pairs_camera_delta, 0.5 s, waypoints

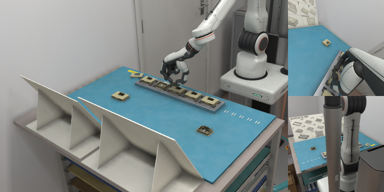R 145 -61 1733, 4 88 46, -81 -24 53, 6, tips 25 47 155, 25 85 157, 9 64 90, -15 61 80, -31 60 72. Base. Camera 904, -7 -87 -50

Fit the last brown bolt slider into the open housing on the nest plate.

position x=-43 y=-23 z=+98 rotation rx=+1.0 ry=+7.6 rz=+5.6 grip=-6 thumb thumb_x=+1 thumb_y=+7 thumb_z=-3 index index_x=+1 index_y=-7 index_z=-3 middle middle_x=+0 middle_y=+0 middle_z=+1 ring ring_x=+0 ring_y=+0 ring_z=+0 little little_x=+1 little_y=+0 little_z=+0 | base forward=+0 left=+0 turn_left=+0.0
